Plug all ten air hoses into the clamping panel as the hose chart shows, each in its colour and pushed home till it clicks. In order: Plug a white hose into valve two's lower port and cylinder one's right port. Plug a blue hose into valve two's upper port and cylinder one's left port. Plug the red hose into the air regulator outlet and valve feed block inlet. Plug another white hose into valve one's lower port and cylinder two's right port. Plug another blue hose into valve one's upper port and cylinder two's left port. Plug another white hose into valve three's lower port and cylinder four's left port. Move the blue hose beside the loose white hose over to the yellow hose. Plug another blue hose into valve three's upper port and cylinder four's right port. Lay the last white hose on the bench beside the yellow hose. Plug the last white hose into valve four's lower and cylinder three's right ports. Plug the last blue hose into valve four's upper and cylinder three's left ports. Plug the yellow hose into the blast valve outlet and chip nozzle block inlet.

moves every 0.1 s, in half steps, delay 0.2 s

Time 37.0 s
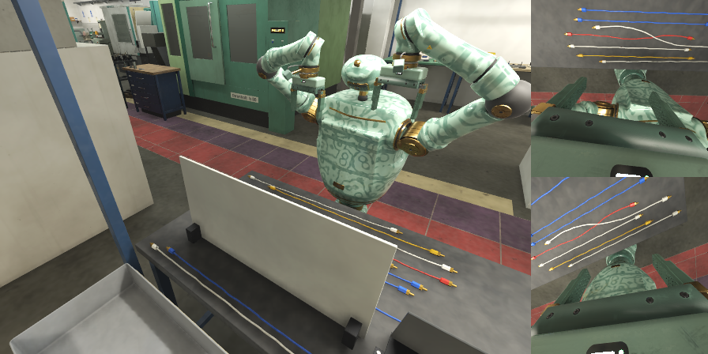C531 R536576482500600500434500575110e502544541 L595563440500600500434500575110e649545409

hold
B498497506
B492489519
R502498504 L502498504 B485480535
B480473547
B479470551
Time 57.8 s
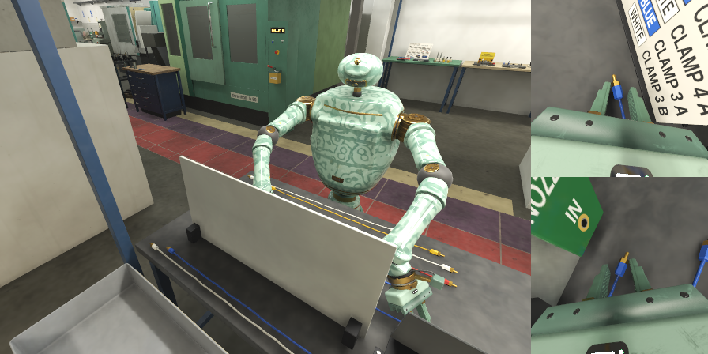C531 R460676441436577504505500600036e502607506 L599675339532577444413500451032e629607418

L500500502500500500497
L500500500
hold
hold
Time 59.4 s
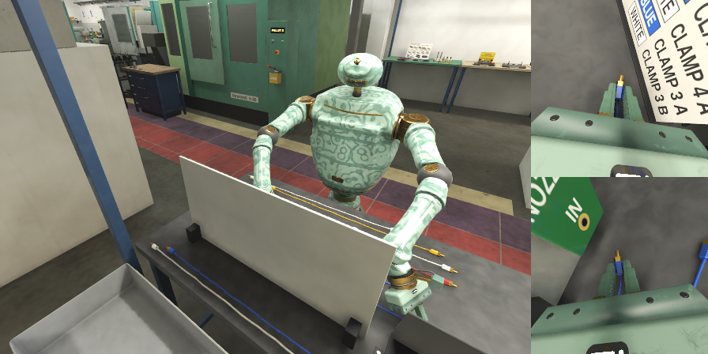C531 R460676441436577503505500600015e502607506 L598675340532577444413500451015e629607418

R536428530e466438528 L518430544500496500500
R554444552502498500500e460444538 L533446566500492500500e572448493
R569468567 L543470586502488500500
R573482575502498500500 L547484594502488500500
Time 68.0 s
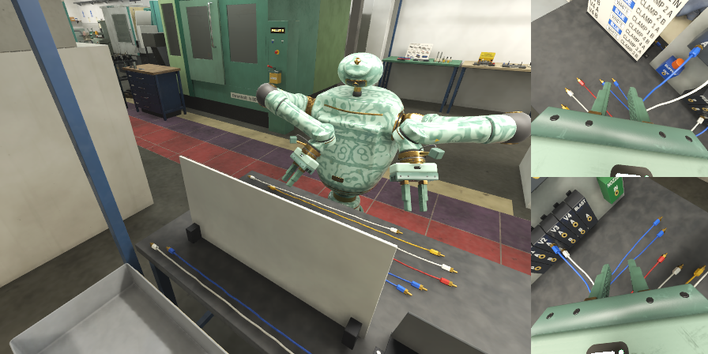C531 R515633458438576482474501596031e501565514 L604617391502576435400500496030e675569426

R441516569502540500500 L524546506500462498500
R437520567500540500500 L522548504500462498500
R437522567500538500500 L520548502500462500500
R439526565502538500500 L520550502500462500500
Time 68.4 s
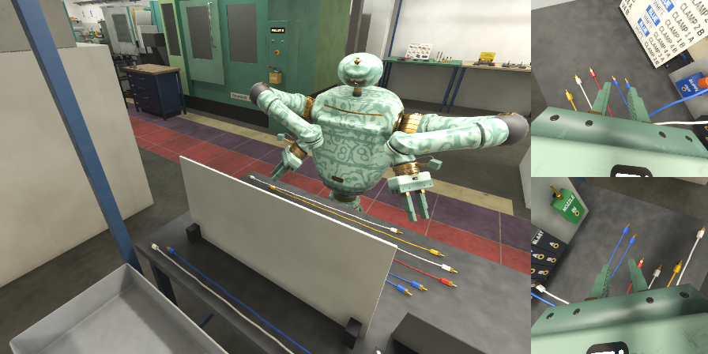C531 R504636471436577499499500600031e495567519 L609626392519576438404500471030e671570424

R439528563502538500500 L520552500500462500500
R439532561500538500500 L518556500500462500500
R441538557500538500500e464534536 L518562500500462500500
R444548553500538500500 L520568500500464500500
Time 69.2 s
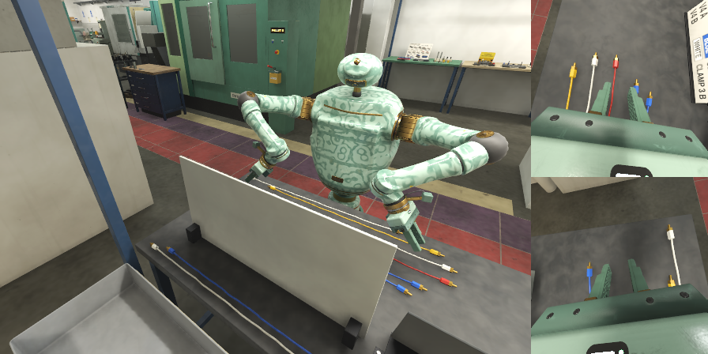C531 R480654495445577533551500586031e481578534 L616653391549576458434500425030e657581418

R500520502 L504522500500496502500
R502506502
hold
hold
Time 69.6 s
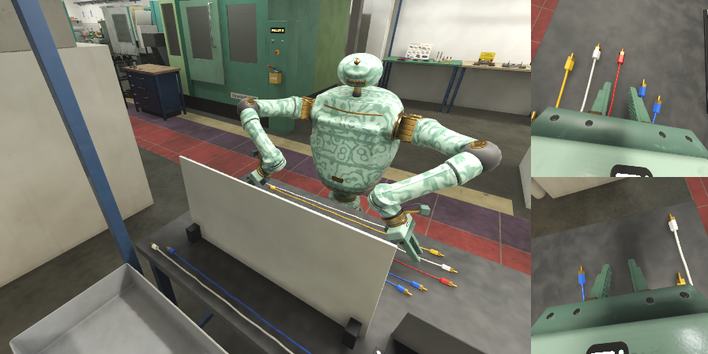C531 R479662496448577537557500582031e480585532 L617661390551577461440500420030e655587417

B500501500
B499508500
B499520500
R504496498500502502500 B498531500
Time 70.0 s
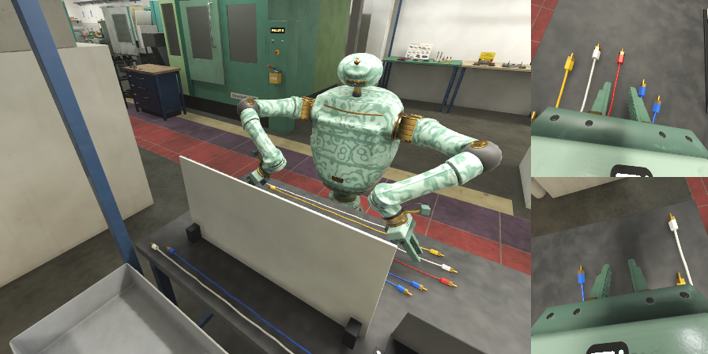C531 R479663495448577537557500582031e481585532 L618661390551577461440500420030e656587416

B497538500
B497540500
B498535500
B498525500
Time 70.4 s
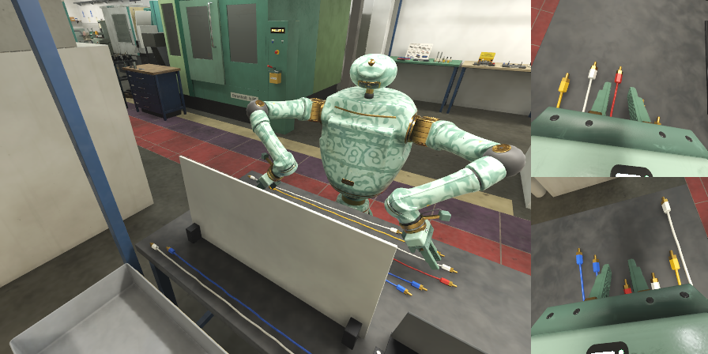C531 R493662486447577537558500582031e494585523 L631662381551577461440500420030e669587408

B499512500
hold
hold
hold
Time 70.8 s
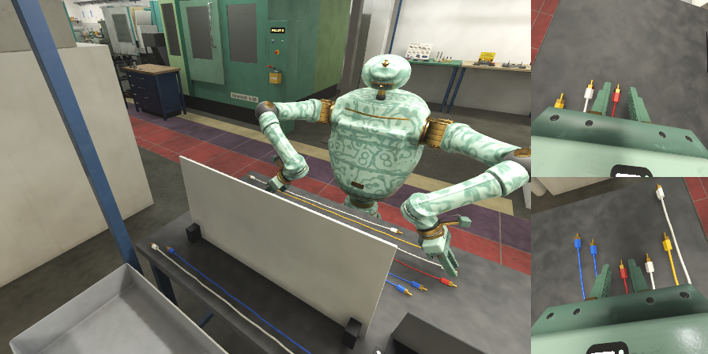C531 R499662483447576537558500582031e500585519 L637662377551577461440500420030e674587404

R504498500
hold
hold
R500534500500498500500 L498532500
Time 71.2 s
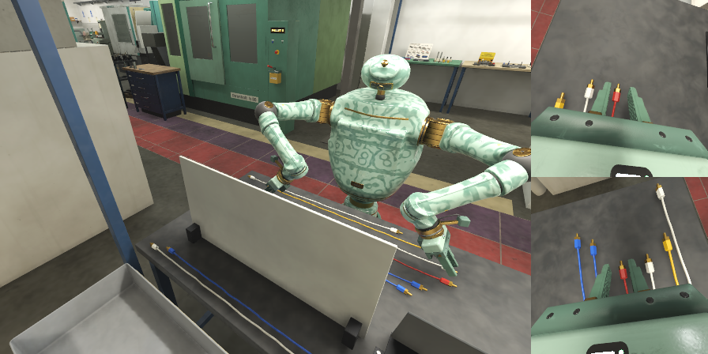C531 R499662483447577537558500582031e500585519 L637661377551577461440500420030e674587404

R500564498 L498564498
R500560498 L500560498500502498500
R500540500 L500538500
R502524502 L500522502
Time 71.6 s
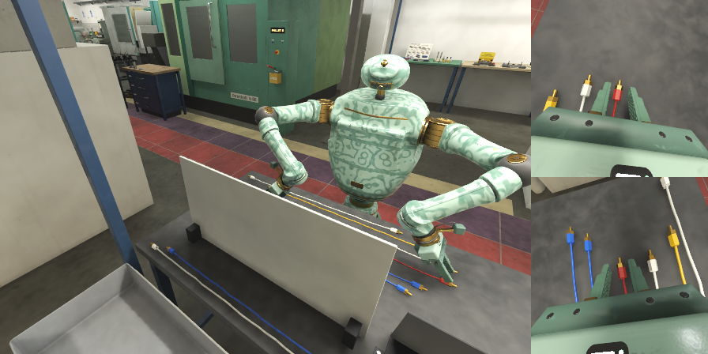C531 R498672483447576537557500582031e500592517 L636671377552576461440500420030e672593403

R502514502 L500512502
R500506500 L500506500
R500502500
L500500502
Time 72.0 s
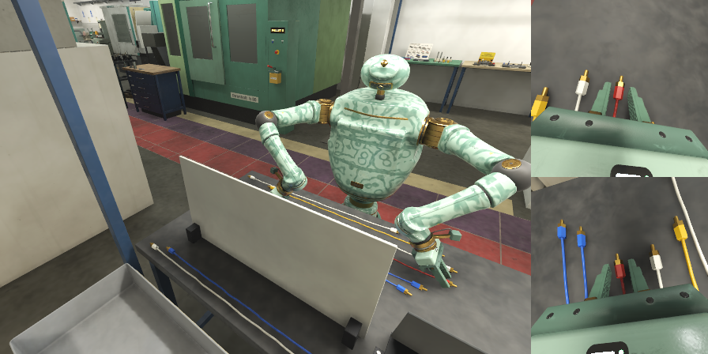C531 R498676483447576537557500582031e500594517 L636675377551576461439500421030e671595403

R500502500500498500469 L500500502500500500469
hold
R498502498498500500500
hold
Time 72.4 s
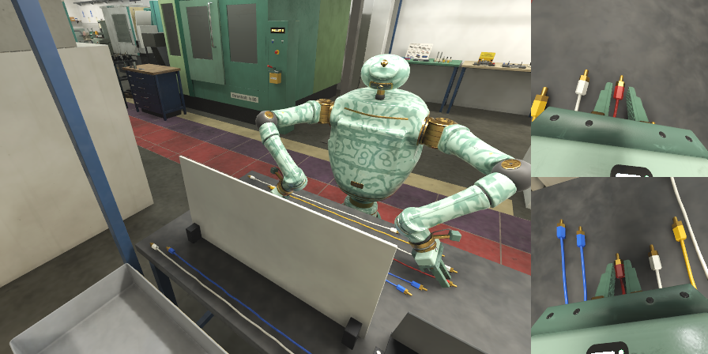C531 R498676483447576537557500582015e501594516 L636675377551576461439500421015e671596403

hold
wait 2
R502480500 L500478502
R504452500 L498454504
R508422498500498500500 L494428508
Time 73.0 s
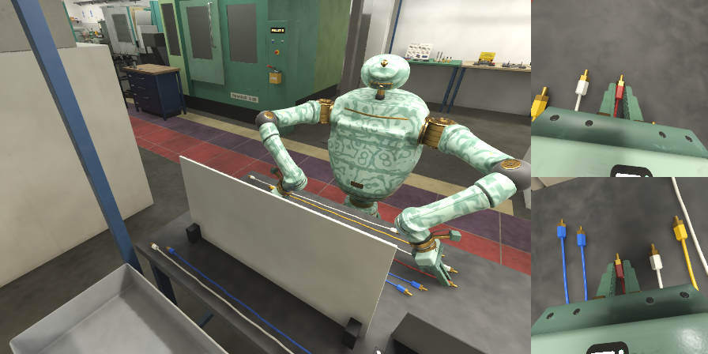C531 R498675483447576537557500582015e500593517 L636675377552576461439500421015e671594403

R514406494500496500500 L492412508500502500500
R522400482500490500500e510438502 L486402508500508500500
R530400472502482500500 L480400508500514500500
R536402466502476500500 L474400508500518500500
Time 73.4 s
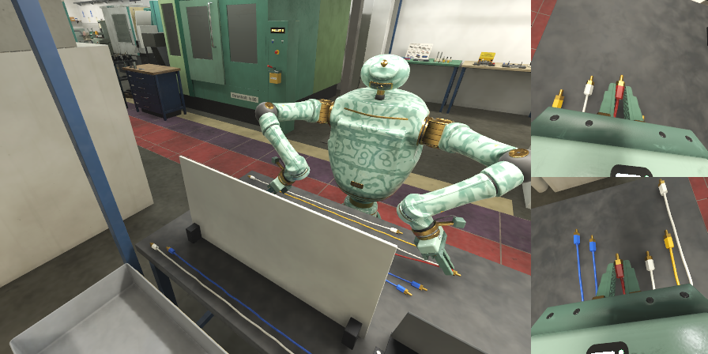C531 R500661482446577535555501583015e501584518 L635661378551577460438500421015e673586404

R540404462500472500500 L470400508500522500500
R544412456500468500500 L466404510500528498500e502448516
R548420450500466500500 L460412512500532498500
R552432448500464502500 L456428512500534500500
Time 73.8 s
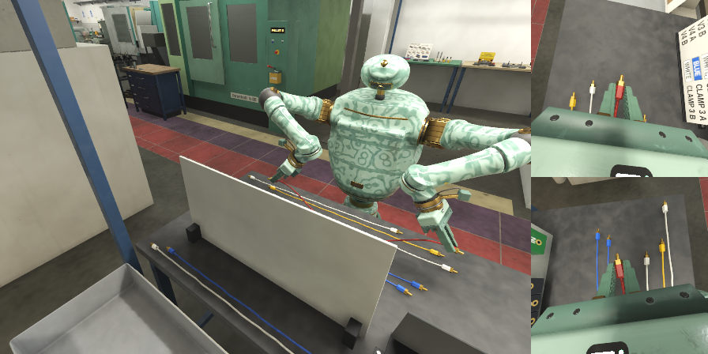C531 R508637473441577524537500593015e507566516 L629636380543577452426500433015e675570408

R554444446500462502500 L452442514500534500500
R554458446500462500500 L452456516500534500500
R553466444500462498500e528488478 L450468516500536500500
R553474444500462500500e526494476 L450478516500536500500
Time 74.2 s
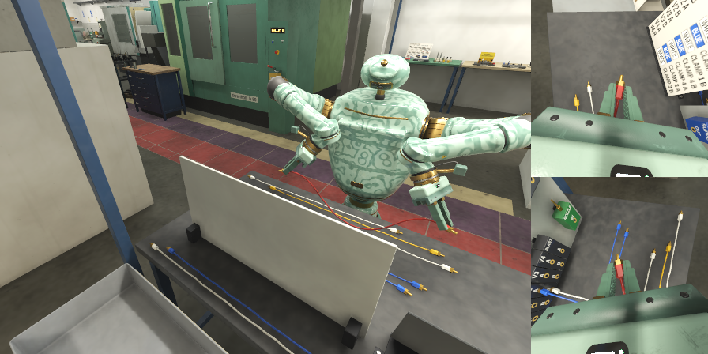C531 R518624462436576509514500599015e514559513 L620623383532576444413500451015e674564410

R555480443500462500500e526496476 L450484514500536502500
R555484443498462500500 L450492510500536502500
R553488444498462500500 L450502506500536500500
R549494442500462500500 L446512500500536500500
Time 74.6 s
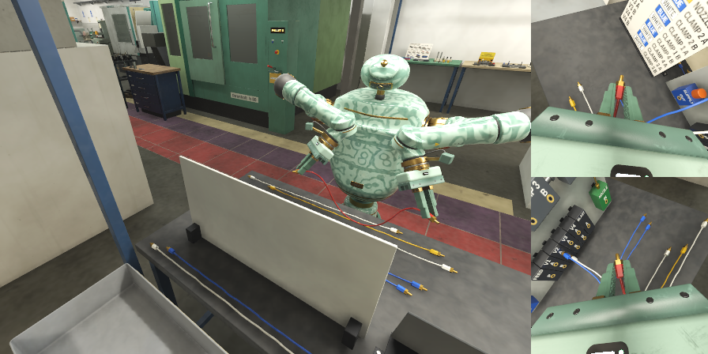C531 R531618448437577489482500598015e522556506 L608617387513576437402500480015e671562411

R547502442500462500500 L444526493500536500500
R543508440498462498500 L444546479500534502500
R537518436498460498500 L446564466500532502500
R527536432498462500500 L450576460500528500500
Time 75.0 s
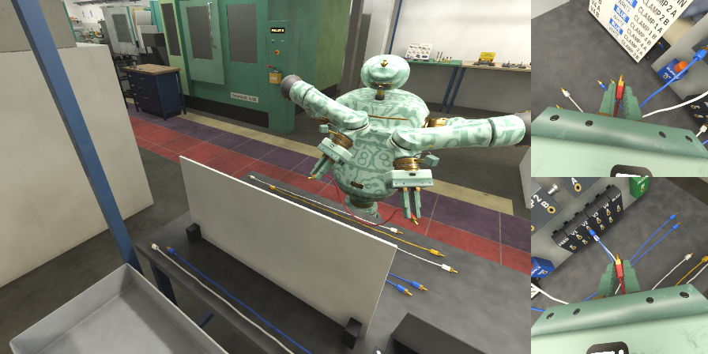C531 R542617435442576471455500589015e526558501 L596621386497576435400501506015e668567409

R515554430500464500500e492560472 L452580458500524500500
R497572434500468498500e486570474 L450576464500526502500
R479584440498474498500e480574484 L446564474500532502500
R471588444498480500500 L446546492500536502500
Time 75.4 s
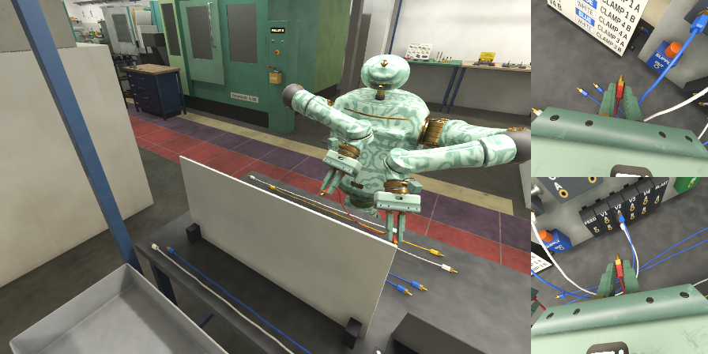C531 R547626420453577457432499573015e526569495 L584638378484577438404501526015e663578405

R467588444498484500500 L448530502500536502500
R465582438498488500500 L448530502500534500500
R461574432498492500500 L448538494500532500500
R459560432 L454542476500520500500
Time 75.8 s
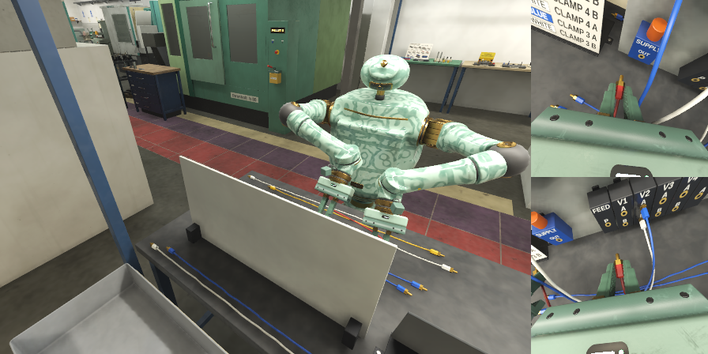C531 R541645407460577450422500563015e525585490 L572647376468577444414500550015e660585404

R463544438 L464542462
R468522452 L472526462
R474508466 L478508468
R484502484 L490500482
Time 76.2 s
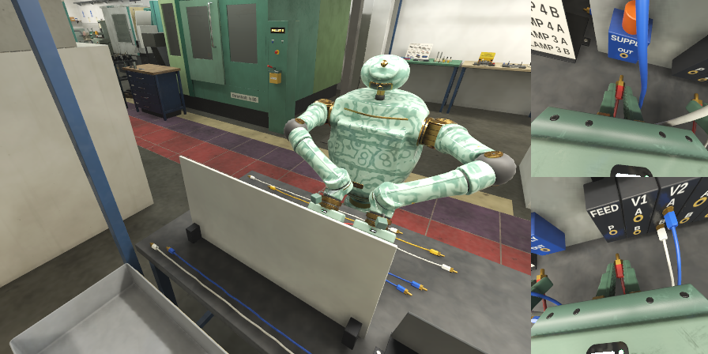C531 R533657392461577449420500560015e532596485 L562656371462577449420501560015e653592404

hold
hold
hold
hold
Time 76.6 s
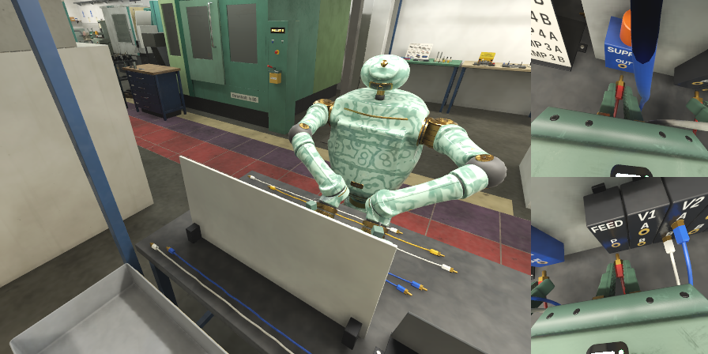C531 R530657389461576449420500561015e533597485 L560656368462577449420500560015e651593404

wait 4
R494498494 L496498492
R490496486 L492496484
R492498486 L492496484
R494498490 L492496490
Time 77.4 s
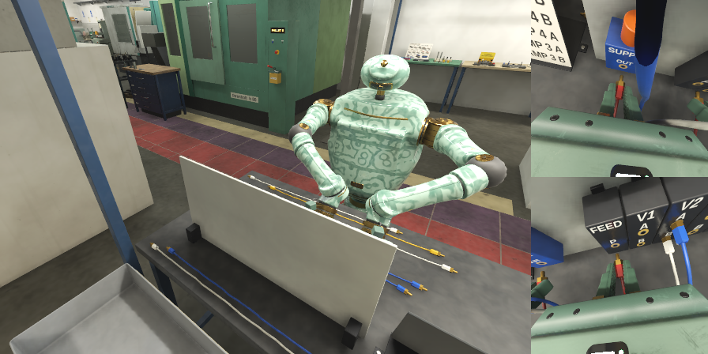C531 R529657388461576449421500561015e534598484 L560656366462577449420501560015e650593405

R494498492 L494498492
R494498492 L494498492
R494498490 L492498490
R492498488 L492498488
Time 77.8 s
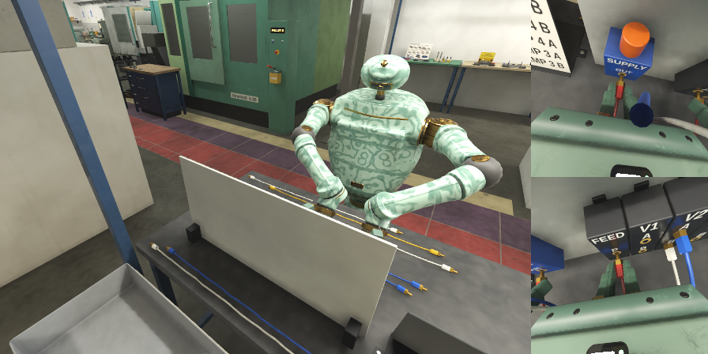C531 R527657386461576449421500561015e537599483 L558656364462577449420500560015e648594405

L494498490
R494500492498498500500
hold
hold
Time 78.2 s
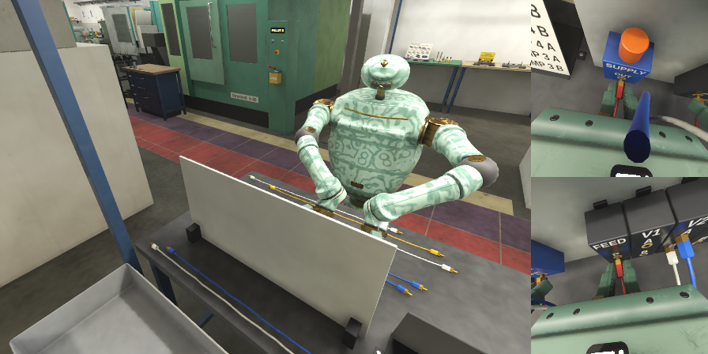C531 R526657384461577449421500561015e539600482 L557656363462577449420500560015e647594405

hold
R492500488 L492498488
R488500482 L488498482
R484500476 L484498476498500502500
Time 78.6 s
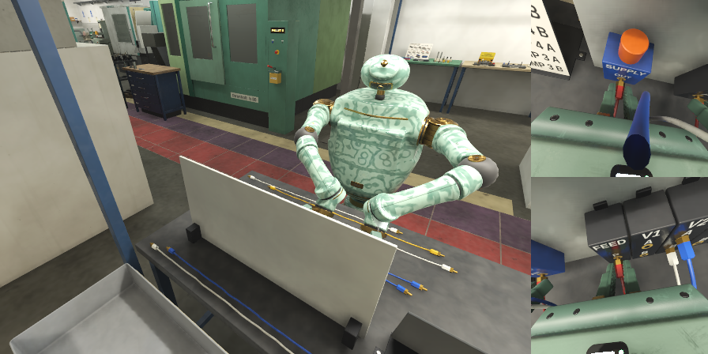C531 R526657384461577449420500560015e540601482 L557656363462577449420500560015e646594405

R480500472 L480498470
hold
L486498480
R494500492 L494498490
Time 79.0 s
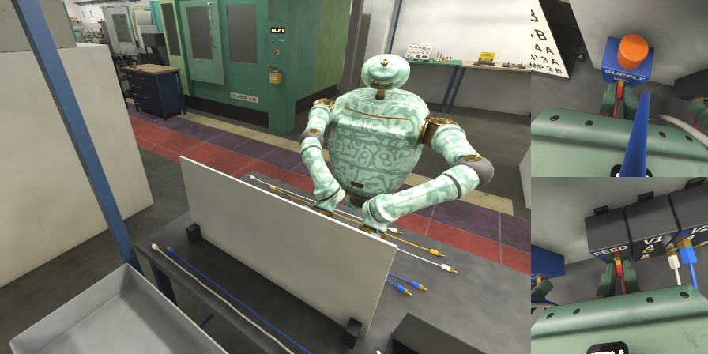C531 R525657383462578450421500561015e544602480 L556656361463578450420500560015e644595406

R502500502 L502498500
R502500504 L502498502
hold
hold
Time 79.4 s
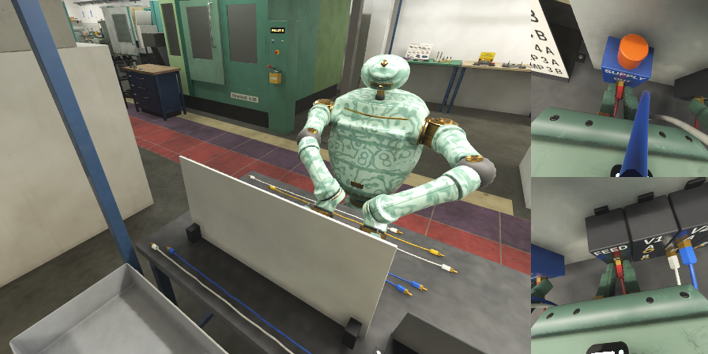C531 R525657383461577449420500560015e539600482 L556656361462577449420500560015e646594405

R502498502500500500516 L500498500500500500516
hold
L502498502
hold
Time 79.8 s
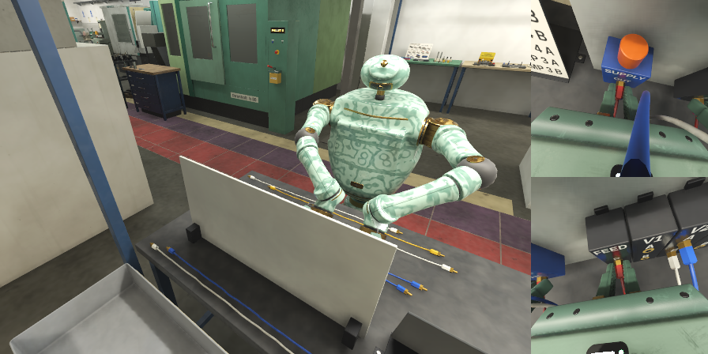C531 R526657383462576448420500560031e539601482 L556656361462577449420500560031e646594405

hold
hold
R508482512 L508484512
R518466528500502500500 L520468526
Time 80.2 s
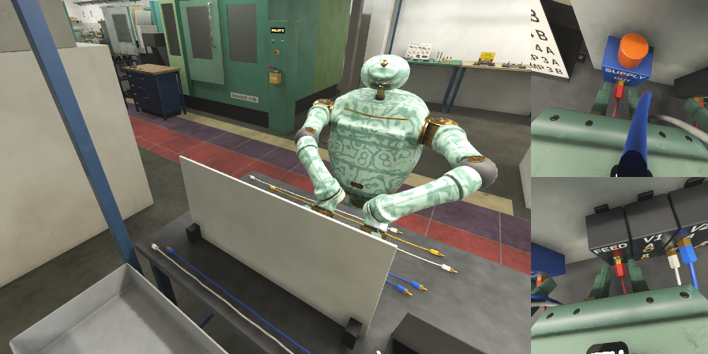C531 R526657383461576448420500560031e539601482 L556656362462577449420500560031e646594405

R532456550500504500500 L536458546500496500500
R543456570500508500500e452448526 L553458562500492500500
R543456586502512500500 L565460567500488500500
R537458592502516500500 L571462567502482500500
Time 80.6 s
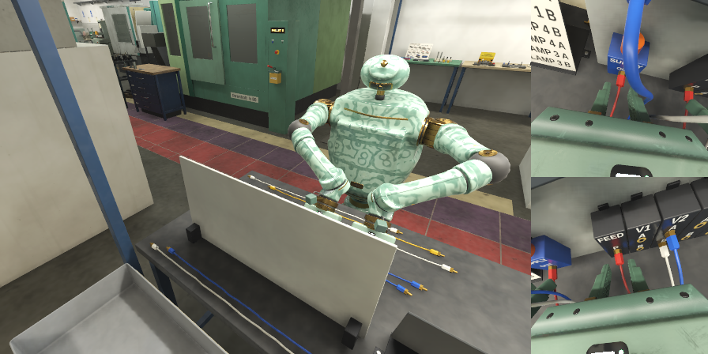C531 R532649393460576449422501563031e530591487 L564648370463576447419501558031e655587404

R525460596502522500500 L575460561502476500500
R513458598502526500500 L580458553502470500500
R503458600502530500500 L582458547500466498500
R497462602502534500500 L580462541500464498500
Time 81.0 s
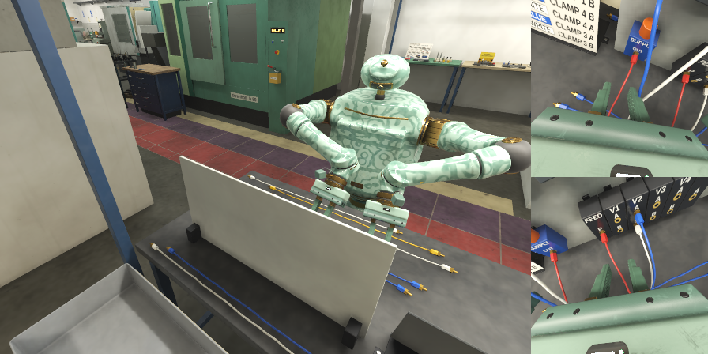C531 R538640413453576456432501574031e523577493 L580639383471576442410499544031e666579405

R489472600502536500500 L576472533502464498500
R481482596502538500500 L574484527502462498500
R475490592502540500500e482480526 L572494519500462498500
R471498590502540500500 L568500513500462498500
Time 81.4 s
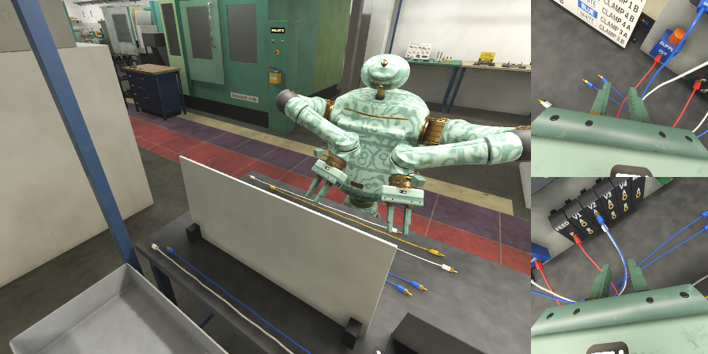C531 R536633434443576469453501588031e520567500 L597633390488576437402500519031e672572407

R469506584502538500500 L566506511500462500500
R467512582502538500500 L566512509500462500500
R465516580502540500500 L564514505500462498500
R463518578502540500500 L562518503500462498500
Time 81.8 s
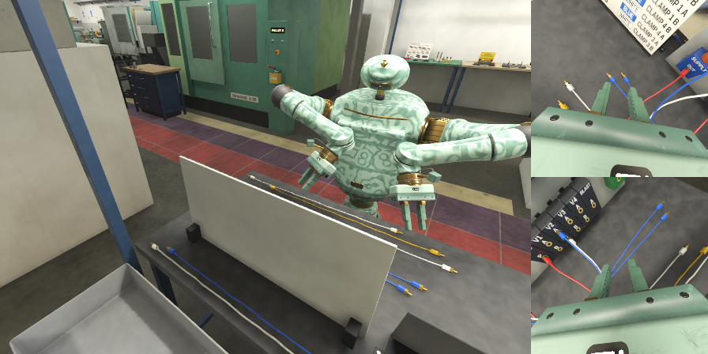C531 R530634453437577486480501598031e515565506 L611635392505576436400499491031e675571408

R459522578502538500500 L560522501500462498500
R459524576500538500500 L560524501500464498500e516520496
R461528574500538500500e466524532 L558524501500464500500e520524496
R461530572502538500500e466526532 L558526499500464500500e516516500
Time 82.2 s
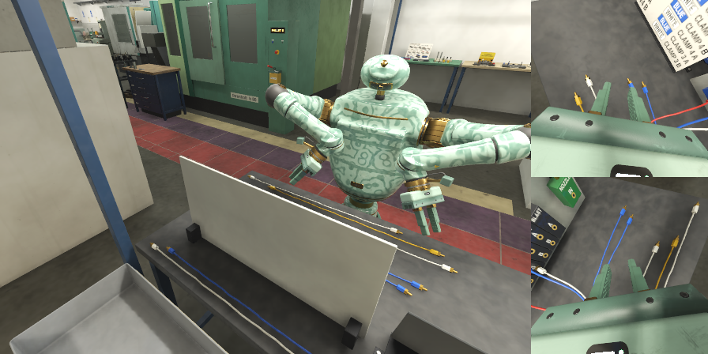C531 R521639470436577505508501600031e509567513 L625639392523576440407500464031e678573408

R461532572502538500500e468524536 L558532499500464500500
R461534568500538500500e468528538 L556534499500462500500
R463542564500538500500e470534534 L552540500500464498500
R465550560502536500500e474540532 L548548498500466498500
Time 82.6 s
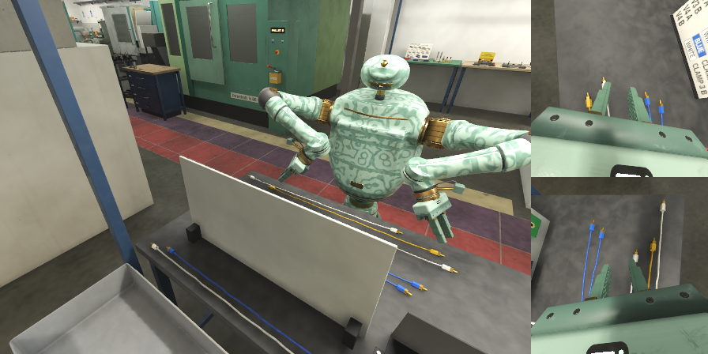C531 R513646486441577523536500593031e502573521 L637646391539577449420499440031e683578407

R474562542502530500500e480552516 L536560496500470500500
R484568524500524502500 L520566496500476500500
R492558512500516500500 L510558496500484500500
R494540504500510500500 L506540496500490500500
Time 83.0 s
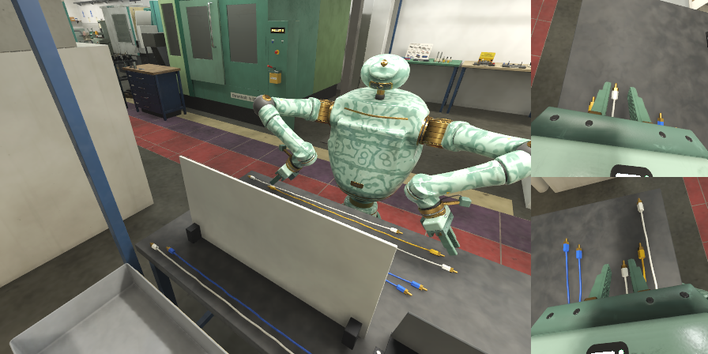C531 R507658495447577536555500583031e498580525 L644657390549576458435500424031e684583406

R498520502 L504518500
R502506502498502500500
R502500500 L500500502
hold
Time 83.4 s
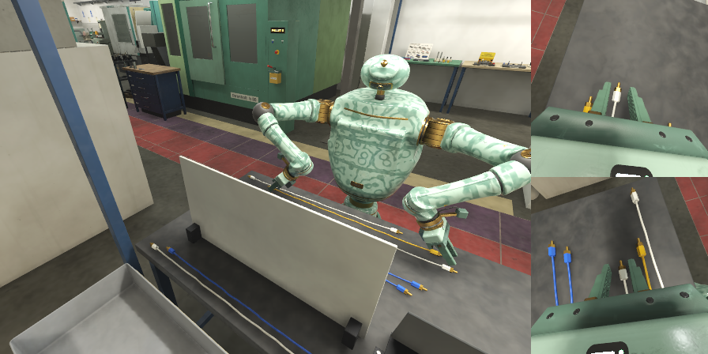C531 R506665496449577539561500579031e497588524 L645664390552576461440500420031e682589405

hold
L500498500
hold
R502498500 L500496500
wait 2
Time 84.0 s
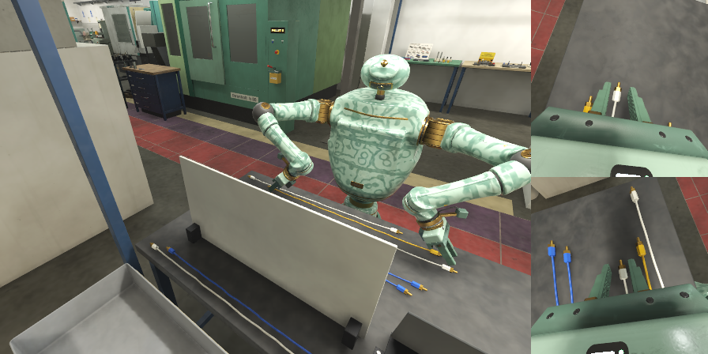C531 R506665496449577539561500579031e497588524 L645665390552576461440500420031e682589405

R500500500
hold
R500512500 L500512500
R502532500500498500500 L500534500
R504542500 L500544500
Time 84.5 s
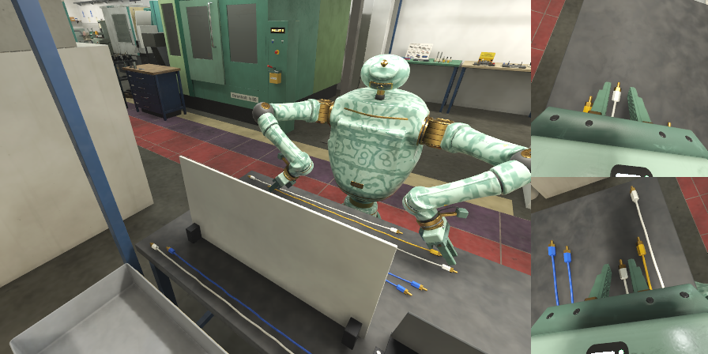C531 R507666495449577539561500579031e497588524 L645665390552576461440500420031e681589405

R502538498500498500500 L500538500
R500528500 L500526500
R500518502 L500518502
R500510502 L500510502
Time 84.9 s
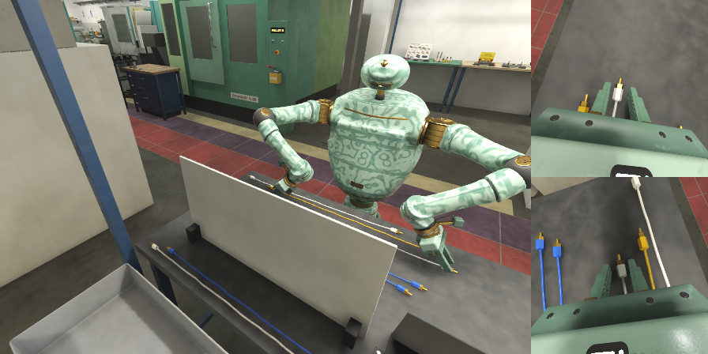C531 R507675495449577539560500580031e498594522 L645674389552576461440500420031e679594404

L500504500
hold
hold
R502502500500500500469 L500502500500500500469
hold
